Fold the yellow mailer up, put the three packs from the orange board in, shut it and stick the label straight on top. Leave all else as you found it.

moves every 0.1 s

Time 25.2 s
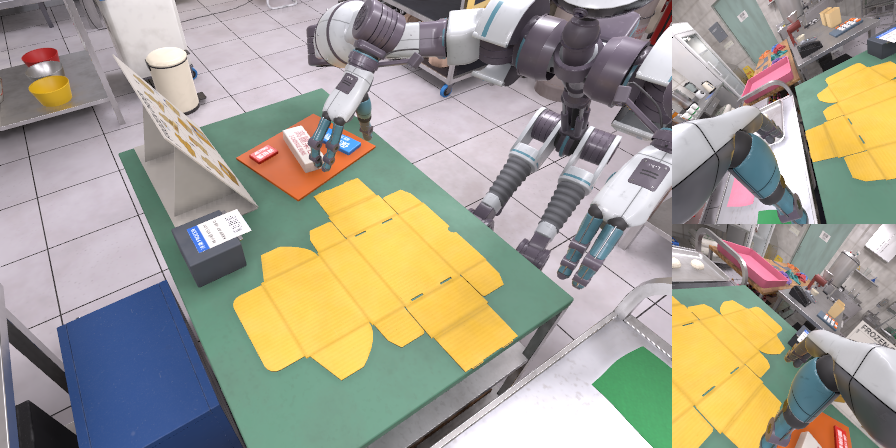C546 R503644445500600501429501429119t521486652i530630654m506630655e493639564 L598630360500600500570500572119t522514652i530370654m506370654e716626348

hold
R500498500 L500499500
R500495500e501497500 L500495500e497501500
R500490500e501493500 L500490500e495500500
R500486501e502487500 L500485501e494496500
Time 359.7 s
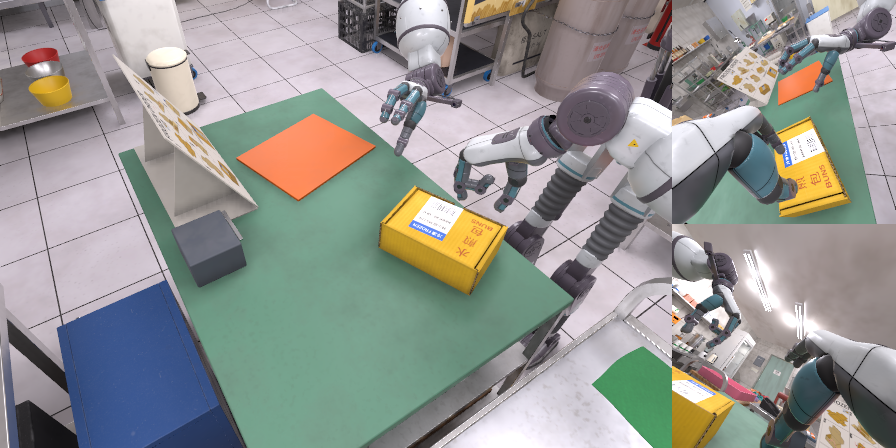C546 R531642455457546423477411459119t521486652i530630653m505630655e567579602 L565637395504600498588496453029t521477654i522408655m509446593e674603316

hold
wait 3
L510498499500499500500t500502500i499498500
L520495499501498501500t500505500i499495500
L530492499501497501500t500509500i499491500
L535491499500497501500t500511500i500490500
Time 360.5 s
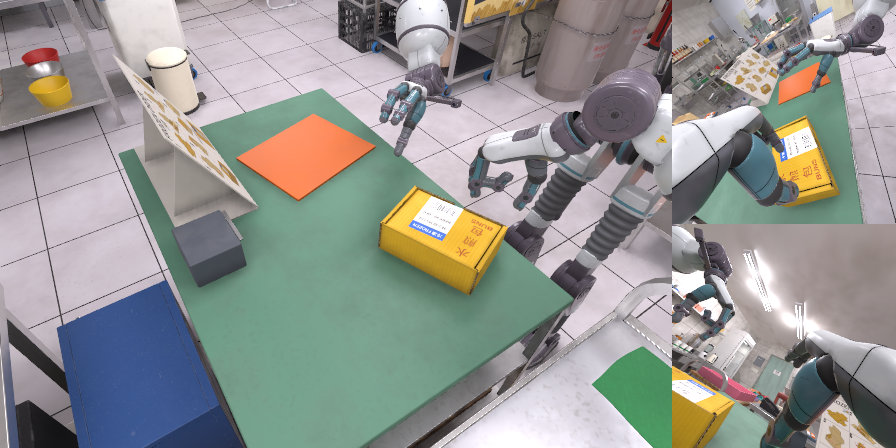C546 R531642455457546423477411460119t521486652i530630653m505630655e567579602 L574634395502600499590497456039t521483654i521401655m509446593e681602314

L536491499500497501500t500512500i500489500
L536491499501497501500t500512500i500489500e535486492
L535491499501496500500t500511500i500489500e535484493
R500500500 L535491499501497500500t500511500i500489500
L531492499501497500500t500511500i500489500
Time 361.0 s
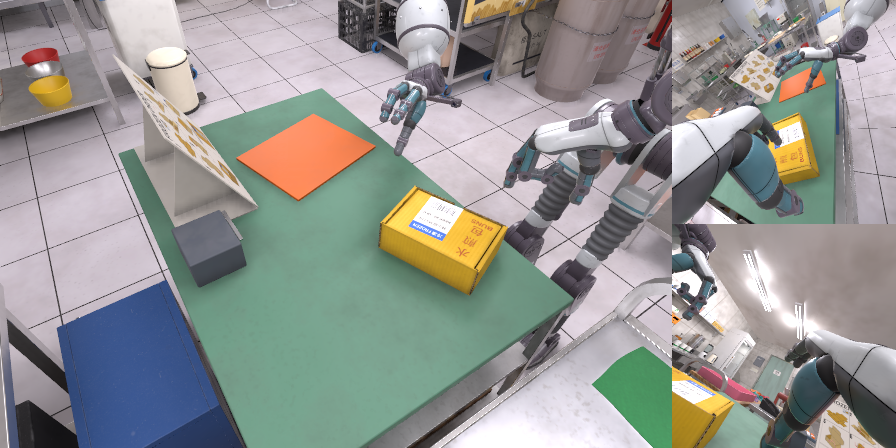C546 R531641455457546423477411460119t521486652i530630653m505630655e567579602 L591630394500600500592500461063t521499654i521385655m509446593e700595310

L525495499t501511499i501490499
L514497500500499500500t501510498i501491498
L504499500t500508498i500493498
Lt500505499
hold
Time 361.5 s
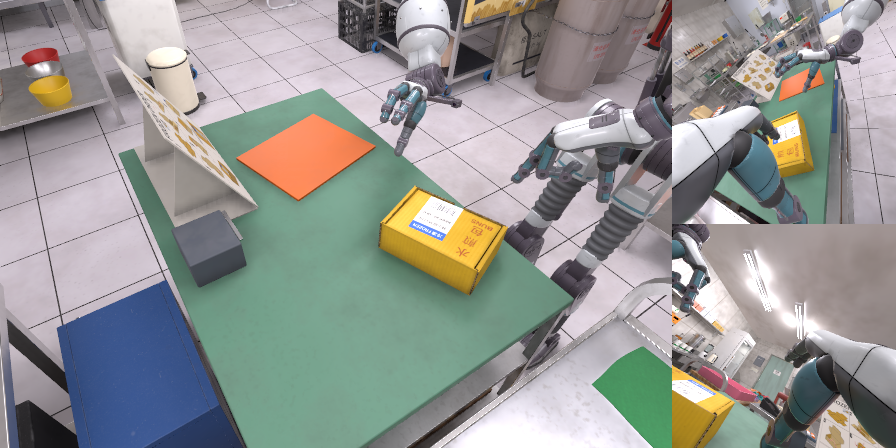C546 R531642455457547423477411459119t521486652i530630653m505630655e567579602 L597628394500600500593500463085t521514652i521370653m509446593e707592310

hold
hold
hold
hold
L500500500
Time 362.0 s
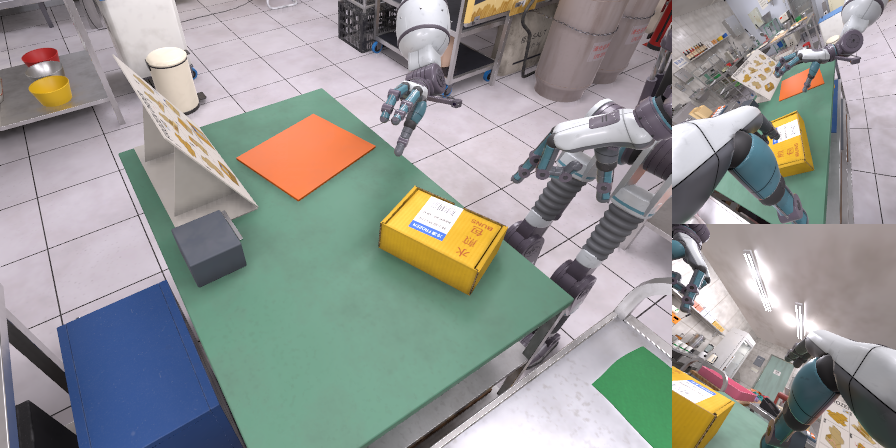C546 R531642455457546423477411459119t521486652i530630653m505630655e567579602 L598628394500600500593500463085t522514652i521370653m509446593e707592310

hold
hold
hold
hold
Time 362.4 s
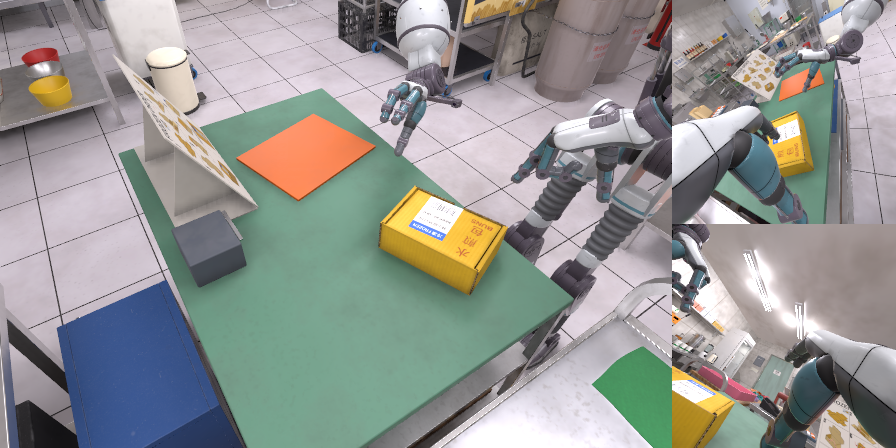C546 R531642455457546423477411459119t521486652i530630653m505630655e567579602 L598628394500600500593500463085t522514652i521370653m509446593e707592310

hold
hold
hold
hold
hold
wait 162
done
